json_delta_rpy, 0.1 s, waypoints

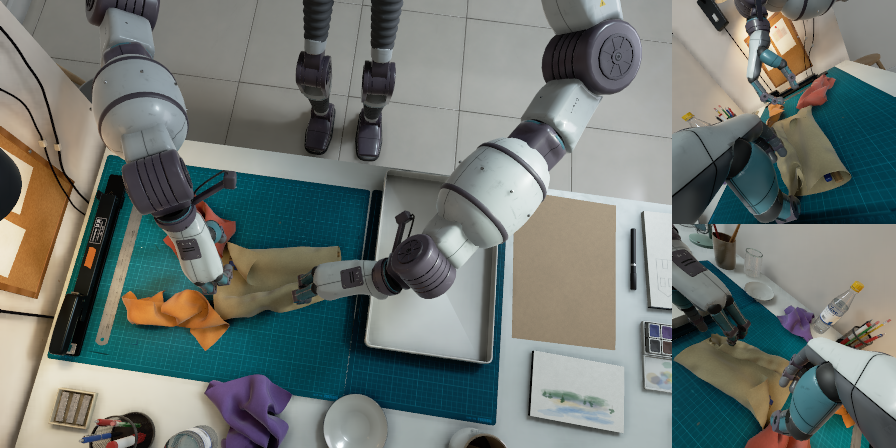R 733 -164 103, -26 2 -96, 94 22 -25, 40, tips 22 28 153, 30 88 154, 6 88 154. L 759 47 42, 6 -19 -98, -28 94 -20, 67, tips 21 -14 153, 30 -102 155, 6 -102 155. Base. Camera 924 78 1038, -29 -3 -96, -14 99 1

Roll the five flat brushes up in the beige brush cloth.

{"right": {"position": {"x": 0.4, "y": 0.3, "z": 0.2}, "thumb": {"thumb_x": 0.3, "thumb_y": -0.2, "thumb_z": 0.0}, "index": {"index_x": 0.0, "index_y": 0.1, "index_z": 0.0}, "middle": {"middle_x": 0.0, "middle_y": 0.1, "middle_z": 0.0}}, "left": {"position": {"x": 0.2, "y": -1.1, "z": -11.5}, "rotation": {"roll": 4.3, "pitch": 1.2, "yaw": 1.2}, "thumb": {"thumb_x": 0.0, "thumb_y": 0.7, "thumb_z": 0.0}, "index": {"index_x": 0.2, "index_y": -0.6, "index_z": 0.0}, "middle": {"middle_x": -0.1, "middle_y": -0.6, "middle_z": 0.0}}, "base": {"forward": -0.1, "left": 0.1, "turn_left": 0.0}}
